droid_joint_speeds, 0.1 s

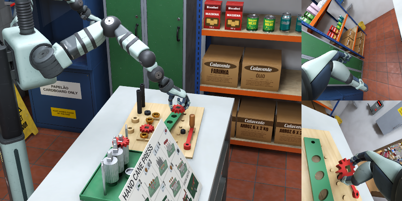R joints 115 0 -61 93 -47 13 18, 533 -476 118, 1 -1 -100, 93 -38 1, 41, tips 12 10 105, 20 64 105, 5 62 105, -8 36 47. L joints 151 54 44 119 60 0 -31, 490 275 246, 0 0 -100, -100 0 0, 81, tips 13 10 103, 18 -89 104, 3 -89 105, -11 -90 102. Torso joints 787. Base. Camera -357 -1832 1013, 43 77 -47, 87 -50 -3

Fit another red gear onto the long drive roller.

[0.24, 0.02, -0.32, 0.56, -0.02, -0.01, -0.02, 0.68, 0.000, 0.000, 0.000, 0.000, 0.000, 0.000, 0.000, 0.000, 0.000, 0.000, 0.000, 0.000, 0.01, -0.01, 0.01, -0.01, 0.01, -0.02, 0.00, 0.00, 0.000, 0.000, 0.000, 0.000, 0.000, 0.000, 0.000, 0.000, 0.000, 0.000, 0.000, 0.000, -0.006, 0.000, 0.000, 0.00]
